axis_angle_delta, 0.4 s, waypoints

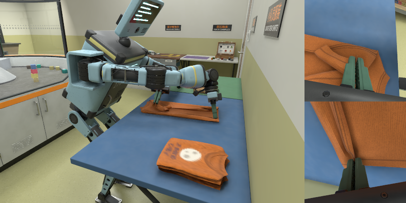R 685 -58 23, 27 -32 -91, -5 94 -35, 3. L 358 -52 54, -1 -75 -66, -100 -3 5, 4. Base. Camera 705 -1007 439, -34 87 -35, 93 36 0

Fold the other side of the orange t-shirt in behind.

right position: 0.0 0.8 -0.5; rotation: -0.99 0.14 0.01 1.7; gripper: 0.6
left position: -0.1 2.2 -1.5; rotation: -0.99 0.12 -0.01 2.6; gripper: 0.6
base: 0.0 0.0 0.0
